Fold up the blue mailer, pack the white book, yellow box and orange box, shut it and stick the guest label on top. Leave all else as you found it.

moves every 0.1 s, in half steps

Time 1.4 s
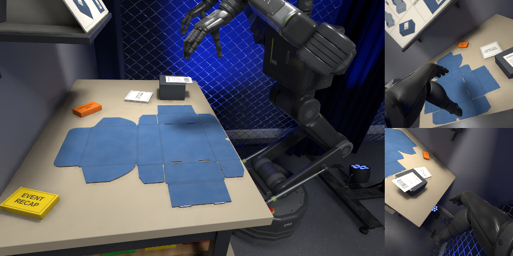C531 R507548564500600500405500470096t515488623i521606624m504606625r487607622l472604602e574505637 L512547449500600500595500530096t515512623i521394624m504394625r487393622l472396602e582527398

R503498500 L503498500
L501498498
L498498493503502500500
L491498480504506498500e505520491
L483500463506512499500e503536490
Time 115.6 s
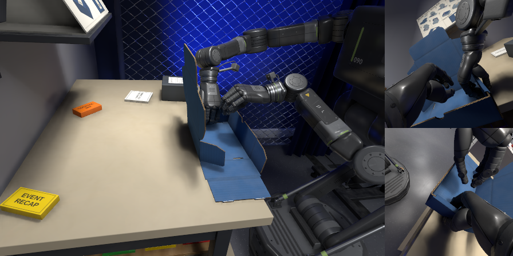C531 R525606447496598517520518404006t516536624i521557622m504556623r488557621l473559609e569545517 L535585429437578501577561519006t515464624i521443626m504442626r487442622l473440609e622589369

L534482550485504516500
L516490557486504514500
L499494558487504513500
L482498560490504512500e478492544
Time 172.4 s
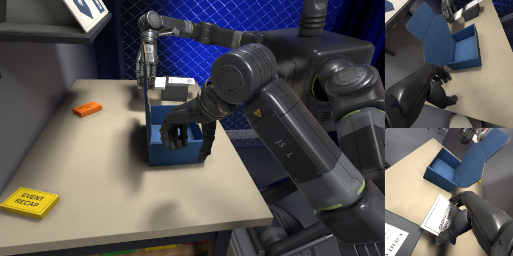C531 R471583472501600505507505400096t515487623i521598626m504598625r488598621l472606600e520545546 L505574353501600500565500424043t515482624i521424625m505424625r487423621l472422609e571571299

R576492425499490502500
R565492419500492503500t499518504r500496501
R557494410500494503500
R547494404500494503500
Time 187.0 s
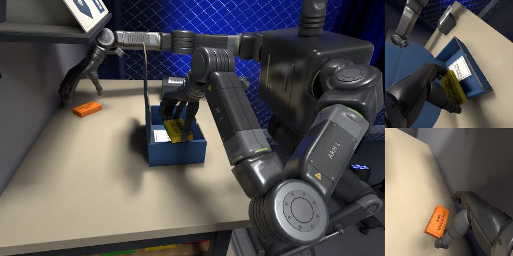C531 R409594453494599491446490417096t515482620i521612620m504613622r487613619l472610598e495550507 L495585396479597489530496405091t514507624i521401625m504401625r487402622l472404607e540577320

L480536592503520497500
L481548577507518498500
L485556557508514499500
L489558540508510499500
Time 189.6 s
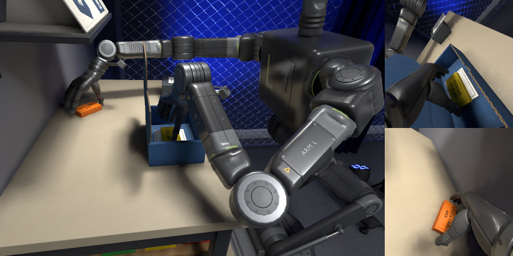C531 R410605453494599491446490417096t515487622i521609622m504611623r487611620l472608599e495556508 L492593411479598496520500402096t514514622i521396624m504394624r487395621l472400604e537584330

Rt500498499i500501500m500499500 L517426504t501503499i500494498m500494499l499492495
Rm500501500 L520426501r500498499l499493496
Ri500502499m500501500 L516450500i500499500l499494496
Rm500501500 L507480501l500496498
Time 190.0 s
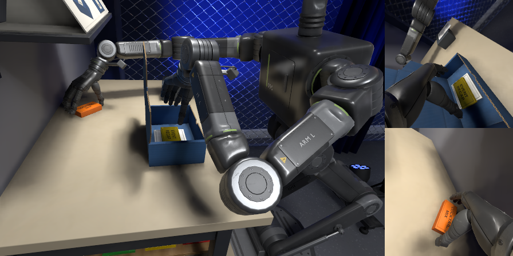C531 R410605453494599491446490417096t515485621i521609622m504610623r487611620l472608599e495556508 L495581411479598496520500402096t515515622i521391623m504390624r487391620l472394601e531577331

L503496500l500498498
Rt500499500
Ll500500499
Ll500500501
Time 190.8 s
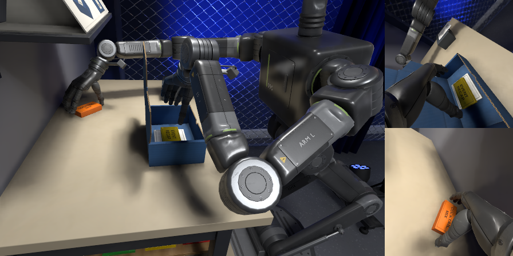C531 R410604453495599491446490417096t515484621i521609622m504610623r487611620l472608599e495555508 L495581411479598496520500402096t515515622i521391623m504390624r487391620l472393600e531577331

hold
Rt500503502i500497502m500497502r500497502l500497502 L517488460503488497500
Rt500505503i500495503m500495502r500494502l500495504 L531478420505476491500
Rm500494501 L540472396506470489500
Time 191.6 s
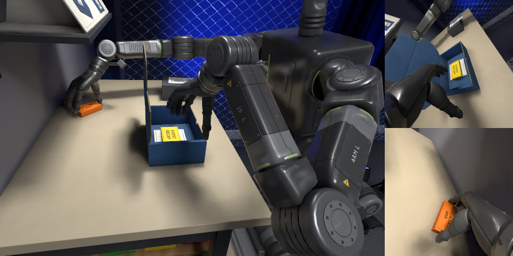C531 R410604453494599491446490417093t515491624i521597627m504600625r488600622l472602603e495555508 L507574380491600498549502413096t515515622i521391623m504390624r487391620l472393600e551573309

R502496501t500502500i500506498m500495500r500495500 L540474399504470488500
R502482501m500494500r500495500 L540476399504472488500
R502466501r500495500l500501500 L536476408503474490500
R502450501499500502500m500495500r500495500 L524484442502482494500
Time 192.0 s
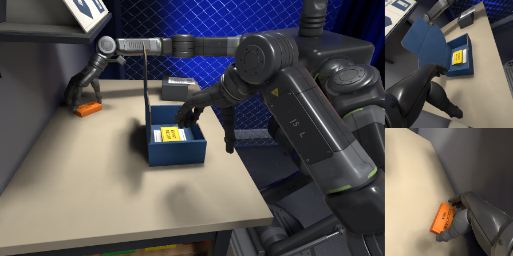C531 R410600453494599491446490417089t515493624i521599626m504594625r488594622l472603603e495554508 L515569360499600500566501424096t515515622i521391623m504390624r487391620l472393600e572567298

R502446501m500495500r500495500l500504498 L510492478
R502464501m500495500r500495500
Rm500495500r500495500
R502498501t500499500m500495500r500495500
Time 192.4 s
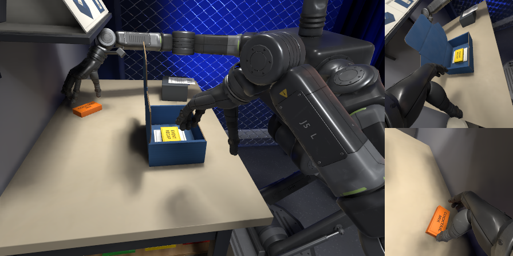C531 R410594453494599491446489417086t515493624i521600626m504588625r488588622l472605602e495551509 L515569359499600501567501425096t515515622i521391623m504390624r487391620l472393600e576565297

Rm500495500r500495500
Rm500495500r500495500
Rm500495500r500495500
Rm500495500r500495500
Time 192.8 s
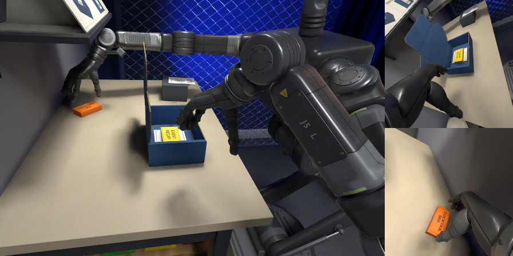C531 R410594453494599491446489417084t515492624i521600626m504582625r488582622l472605602e495551509 L515569359499600500567501425096t515515622i521391623m504390624r487391620l472393600e575565297

Rm500495500r500495500 L500500503
R502500504m500495500r500495500
Rm500495500r500495500
R502498501m500495500r500495500
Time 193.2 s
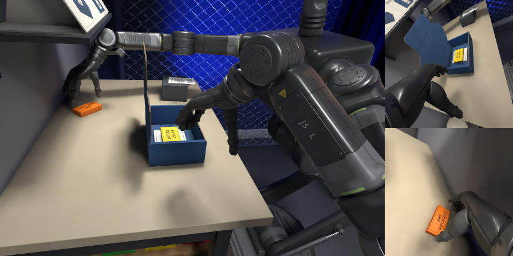C531 R410594453494599491446489417081t515492624i521600626m504576625r488576622l472605602e495551509 L515569359499600500567501425096t515515622i521391623m504390624r487391620l472393600e575566297

Rm500495500r500495500
Rm500495500r500495500
Rm500495500r500495500
Rm500495500r500495500
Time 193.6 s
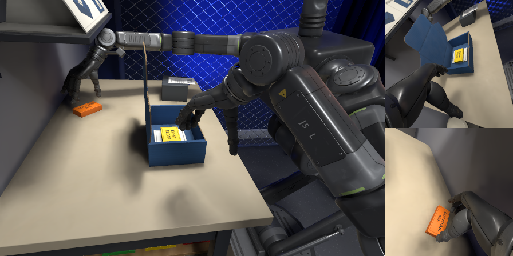C531 R410594453494599491446489417078t515492624i521600626m505569625r488569622l472605602e495551508 L515569359499600500567501425096t515515622i521391623m504390624r487391620l472393600e575566297

Rm500495500r500495500
Rm499495500r500495500
Rm499495500r500495500
Rm500495500r500495500
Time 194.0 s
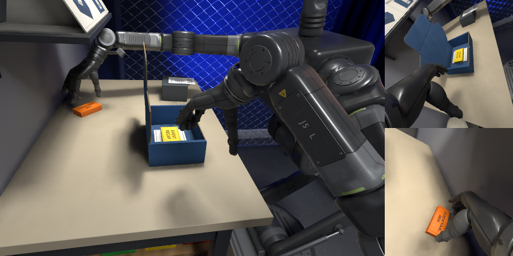C531 R410594453494599491446489417075t515492624i521600626m504564625r488564622l472605602e495551508 L515569359499600500567501425096t515515622i521391623m504390624r487391620l472393600e575566297

Rm500495500r500495500
Rm500495500r500495500
Rm500495500r500495500
Rm500495500r500495500
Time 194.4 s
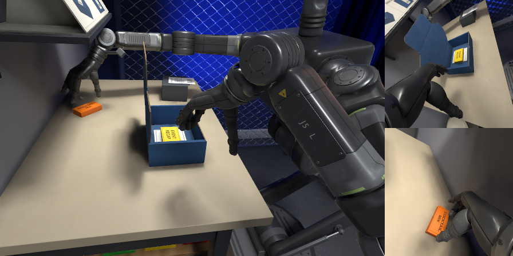C531 R410594453494599491446489417072t515492624i521600626m504558625r488558622l472605602e495551508 L515569359499600500567501425096t515515622i521391623m504390624r487391620l472393600e575566297

Rm500495500r500495500
Rm500495500r500495500
Rm500495500r500495500
Rt500507502i500501500m500500499r500520500l500499500
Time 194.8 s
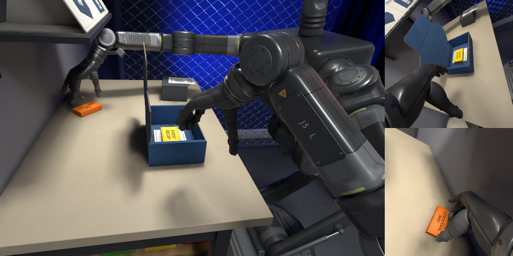C531 R410594453494599491446489417068t515493624i521600626m504552625r488555622l472605602e495551508 L515569359499600500567501425096t515515622i521391623m504390624r487391620l472393600e575566297

Rt500504500i500503499m500498500r499513501l500498501
Rt500506500i500499499r500496499l500496502
Rt500502499r500493499l500495503
Rt500504500i500496500r500493499l500495503
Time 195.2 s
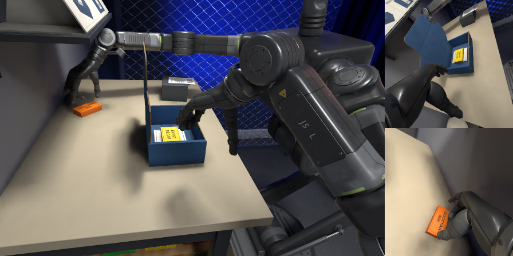C531 R410594453494599491446489417062t515498624i521599625m504551625r488557622l472598606e495551508 L515569359499600500567501425096t515515622i521391623m504390624r487391620l472393600e575566297

Rt500505500i500495500r500494500l500495502
Rt500506500i500495500r500495500
Rt500505500i500495500r500495500l500495502
Rt500505500i500495500l500494501
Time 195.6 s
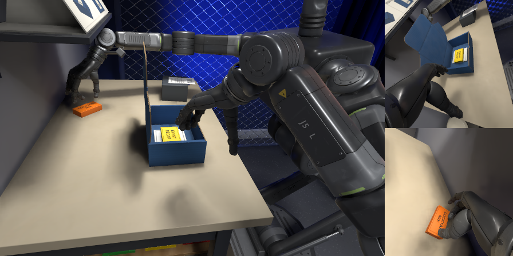C531 R410594453494599491446489417052t515504624i521593625m504551625r488552622l472590609e495551508 L515569359499600500567501425096t515515622i521391623m504390624r487391620l472393600e575566297

Rt500506500i500495500
Rt500506500i500495500
Rt500507500i500495500l500497500
Rt500508500i500495500l500496500
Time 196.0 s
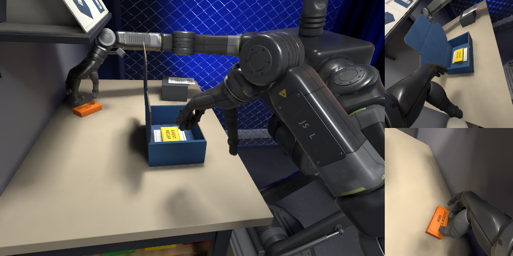C531 R410594453494599491446489417042t515512624i521586625m504551625r487551622l472584610e495551508 L515569359499600500567501425096t515515622i521391623m504390624r487391620l472393600e575566297

Rt500508500i500495500l500496500
Rt500508500i500495500l500496500
Rt499507500i500495500l500496500
Rt499507500i501495500l500496500
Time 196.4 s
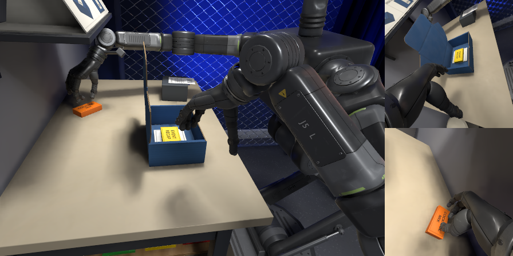C531 R410594453494599491446489417030t515521625i520580625m504551625r487551622l472579610e495551508 L515569359499600500567501425096t515515622i521391623m504390624r487391620l472393600e575566297

Rt500506500i501495500l500496500
Rt500506500i500495500l500496500
Rt500506500i500495500l500496500
Rt500506500i500495500l501496500
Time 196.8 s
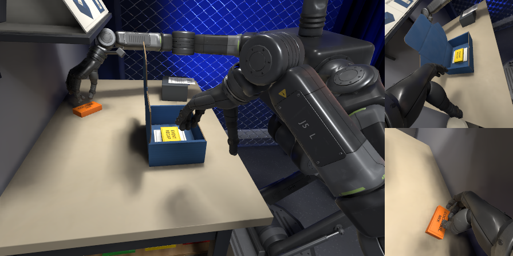C531 R410594453494599491446489417018t515529625i521574625m504551625r487551622l472573610e495551508 L515569359499600500567501425096t515515622i521391623m504390624r487391620l472393600e575566297

Rt500506500i500495500l501496500
Rt500506500i500495500l500495500
Rt500505500i500495500l500495500
Rt500505500i500495500l500495500
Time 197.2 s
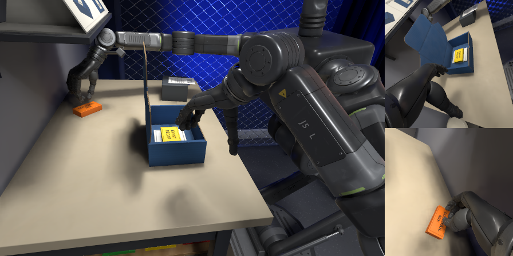C531 R410594453494599491446489417010t515534625i521568625m504551625r487551622l472568610e495551508 L515569359499600500567501425096t515515622i521391623m504390624r487391620l472393600e575566297

Rt500505500i500495500l500494500
Rt500505500i500495500l500494500
Rt500505500i500495500l500494500
Rt500498500i500494500m500508500r500508500l500498500
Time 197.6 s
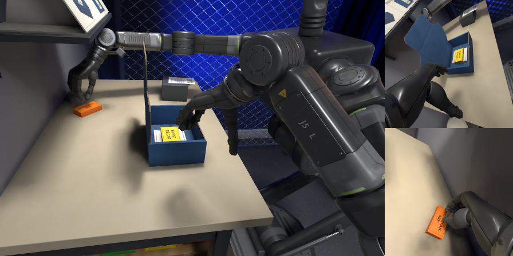C531 R410594453494599491446489417002t515540625i521561626m504552625r487552622l472561610e495551508 L515569359499600500567501425096t515515622i521391623m504390624r487391620l472393600e575566297

R503498503503500503500t500490500i500501500m500515501r500513500l500505500
R504500501508500506500t500484500i500509500m500518500r500518501l500511500
R503500500508500509500t500481500i500515500m500519500r500518500l500511500e502490510
R504500498508500509500t500481500i500518500m500518500r500518500l500515500
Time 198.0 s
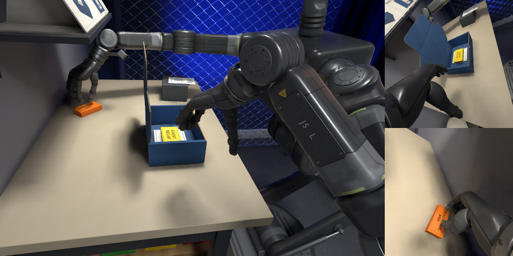C531 R410595453490599495446491416033t515523625i521571626m504572626r487571622l472572610e495550510 L515569359499600500567501425096t515515622i521391623m504390624r487391620l472393600e575566297

R503498500508500509500t500481500i500518500m500518500r500513500l500519499
R503500500509500508500t500481500i500518500m500517500r500518500l500519498
R503500500509500508500t500481500i500518500m500518500r500517500l501517496
R504500498508502509500t500483499i500517499m500518499r500522499l501514495
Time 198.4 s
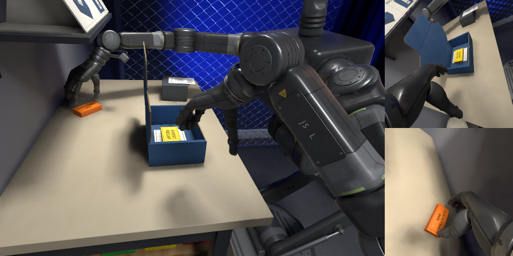C531 R410595453484599502447493416079t515500625i521594626m504594626r487592622l472595607e496549512 L515569359499600500567501425096t515515622i521391623m504390624r487391620l472393600e575566297

R504500501508502509500t500482496i500517497m500519498r500517498l500513493
R503498500508500509500t500487496i500513496m500514497r500514497l500508495
R503500500509500508500r500509498l500506496
R503500500509500508500r500505499
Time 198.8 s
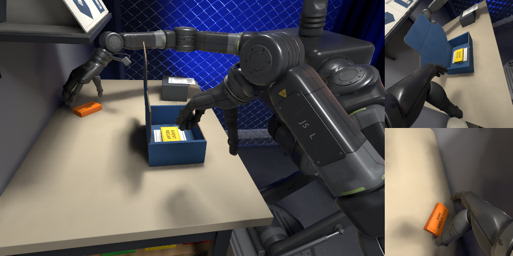C531 R410596453478597508446495416096t515485621i521610622m504610623r487610620l473602603e496548513 L515569359499600500567501425096t515515622i521391623m504390624r487391620l472393600e575566297

R504500498509500508500
R504500501508500509500
R503500500508500509500
R503500500508500509500
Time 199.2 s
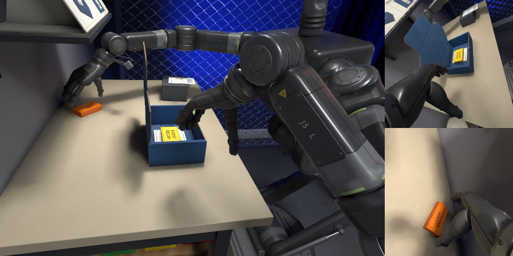C531 R410596453472595514447497416096t515484621i521610622m504611623r487611620l473603603e497547514 L515569359499600500567501425096t515515622i521391623m504390624r487391620l472393600e575566297

R504500498509500508500
R504500498509500508500
R503500500509500508500
R503502500508500509500
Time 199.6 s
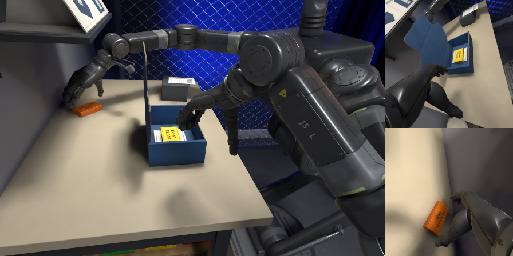C531 R410596453467592520447500415096t515484621i521610622m504611623r487611620l473603603e497546514 L515569359499600500567501425096t515515622i521391623m504390624r487391620l472393600e575566297

hold
hold
hold
R503516503501504498500
R503534503501506498500
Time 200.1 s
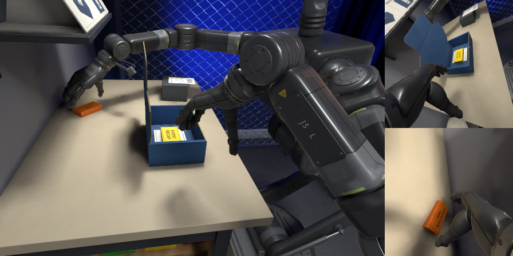C531 R410597453466591522446500416096t515484621i521610622m504611623r487611620l473603603e497546514 L515569359499600500567501425096t515515622i521391623m504390624r487391620l472393600e575566297

R502542501500506500500e498512493
R502534501
R502520501
hold
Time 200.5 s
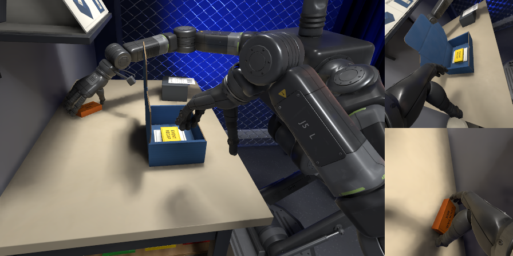C531 R411605453467591523444500417096t515484621i521610622m504611623r487611620l473603603e497548514 L515569359499600500567501425096t515515622i521391623m504390624r487391620l472393600e575566297

hold
hold
Rt500505502i500495502m500495502r500494502l499495503
hold
Rt500504502i500496502
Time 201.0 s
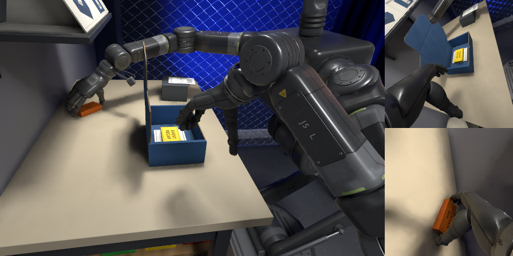C531 R410605453467591523444500417096t515488623i521606623m504606625r487606621l472599605e497548514 L515569359499600500567501425096t515515622i521391623m504390624r487391620l472393600e575566297

Rt500503501i500498501m500496501r500496501l500496502
Rt500502501i500498501m500495500r500495500l500496502
Rt500502501i500498501m500494500r500495500l500496502
Rt500503501m500494500r500496500l500496502
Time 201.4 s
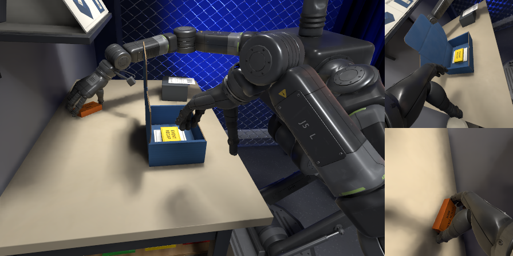C531 R410605453467591523444500417096t515490624i521604625m504601625r487600622l472594607e497548514 L515569359499600500567501425096t515515622i521391623m504390624r487391620l472393600e575566297

Rt500508501i500497501m500494501r500495500l500496502
Rt500506501i500493501m500494501r500495500l500496501
Rt499500500m500499500r500495500l500496501
Rt499502500i500499500l500504499
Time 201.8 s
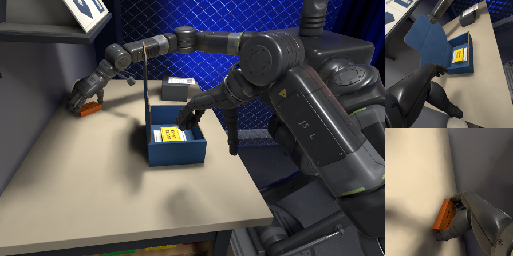C531 R410605453466591523444500417090t515493624i521599626m504597626r487596622l473587610e497548514 L515569359499600500567501425096t515515622i521391623m504390624r487391620l472393600e575566297

Rt500509502m500499500l499508497
Rt500515502i500497501m500497500r501500500
Rt500515502i500494502m500496500r500499500
Ri500493502m500494500r500498500
Rt500511501r500497500l500503499
